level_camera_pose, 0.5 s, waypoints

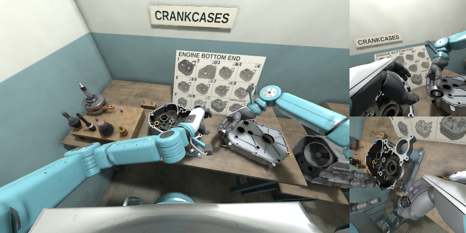R 213 436 258, -67 17 -72, -24 87 43, 33, tips 15 22 125, 21 69 125, 4 70 125. L 134 389 265, 63 74 24, -10 38 -92, 50, tips 15 -14 124, 24 -79 125, 6 -79 126. Base. Camera 603, 0 79 61, 100 0 0
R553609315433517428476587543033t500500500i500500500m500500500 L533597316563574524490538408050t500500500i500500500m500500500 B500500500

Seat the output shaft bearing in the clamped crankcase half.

R554612313447546429477573565018t501509499i500494499m500496499 L527598317540590516462532413050 B500501500
